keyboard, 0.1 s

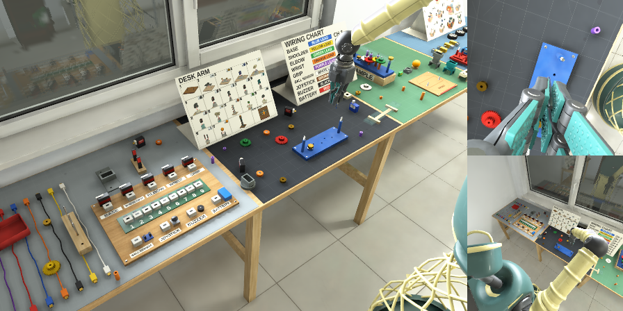R 402 823 1268, 0 100 1, 61 1 -79, 5. Base. Camera 1017, 0 66 75, 100 0 0

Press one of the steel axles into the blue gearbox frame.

> a1 f15 s9 x5
